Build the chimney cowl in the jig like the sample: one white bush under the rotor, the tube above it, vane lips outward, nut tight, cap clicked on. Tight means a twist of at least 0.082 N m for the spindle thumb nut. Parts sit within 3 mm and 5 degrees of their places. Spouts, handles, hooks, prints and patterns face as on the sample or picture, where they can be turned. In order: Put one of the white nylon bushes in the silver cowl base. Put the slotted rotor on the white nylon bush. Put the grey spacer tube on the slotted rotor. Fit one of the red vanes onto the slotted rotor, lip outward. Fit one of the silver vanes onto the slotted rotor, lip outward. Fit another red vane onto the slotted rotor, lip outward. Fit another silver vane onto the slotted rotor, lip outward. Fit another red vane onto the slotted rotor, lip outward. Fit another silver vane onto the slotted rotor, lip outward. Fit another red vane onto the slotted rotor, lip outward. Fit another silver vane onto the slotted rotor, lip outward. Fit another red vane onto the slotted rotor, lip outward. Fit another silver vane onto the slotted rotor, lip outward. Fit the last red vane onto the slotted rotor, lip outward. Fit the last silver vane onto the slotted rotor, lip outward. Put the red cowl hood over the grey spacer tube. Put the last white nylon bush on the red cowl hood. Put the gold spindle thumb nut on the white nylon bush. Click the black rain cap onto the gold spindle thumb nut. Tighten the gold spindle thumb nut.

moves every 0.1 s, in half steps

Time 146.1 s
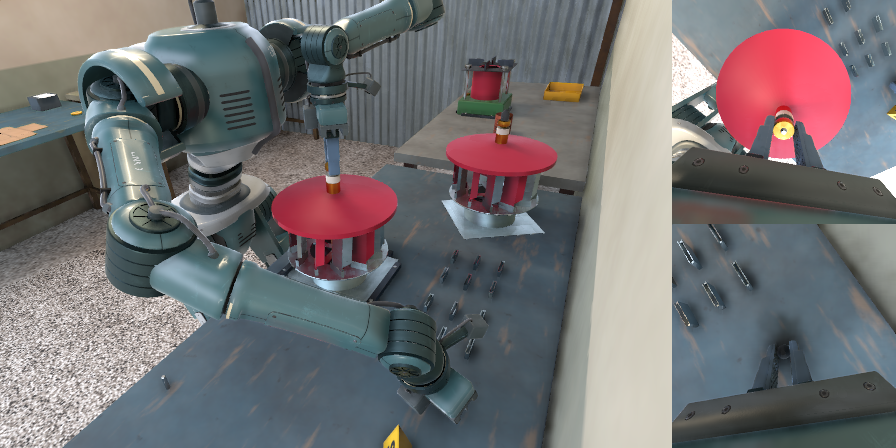C532 R534640344534590527563499423016e447561338 L493580427500600500505500400027e542517483

L499500497500614500500
L499500497500612500500
L499500497500612500500
L498500499500612500500e505516498
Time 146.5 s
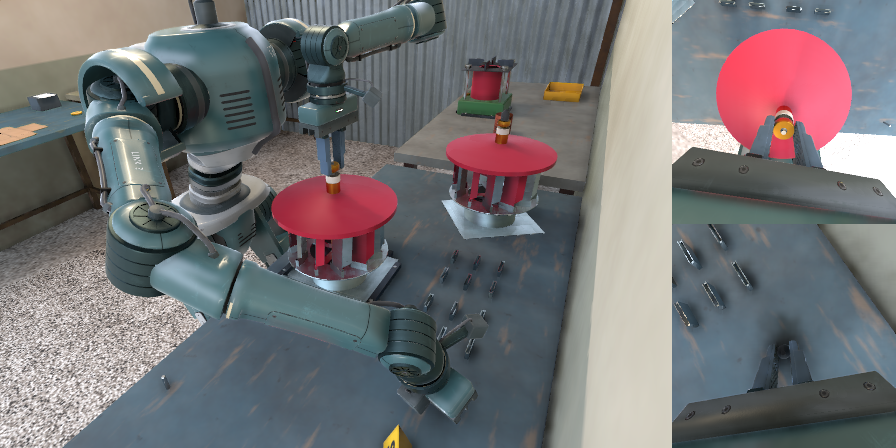C532 R534640344534590527563499423016e447561338 L493580426500600500428500431027e544523482

L498500499500612500500
L498500499500612500500
L498500499500612500500
L498500499500612500500
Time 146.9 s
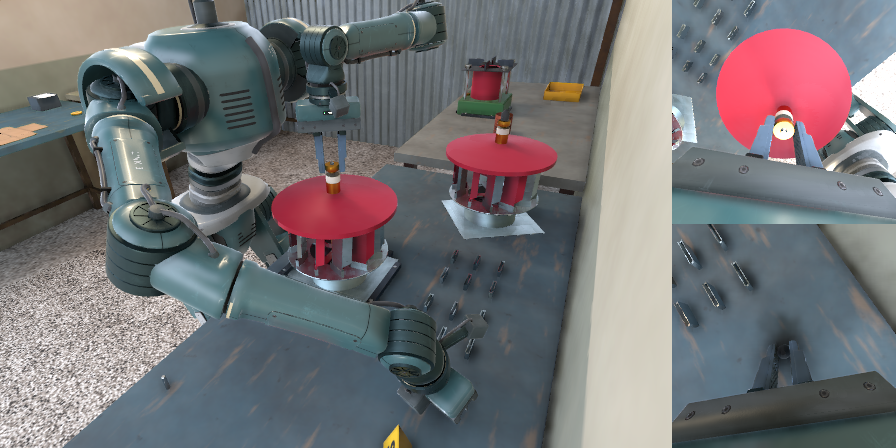C532 R534640344534590527563499423016e447561338 L493580426500600500400500509027e544527481

L498500499500612500500
L497500501500614500500
L497500501500616500500
L497500501500612500500e501510498
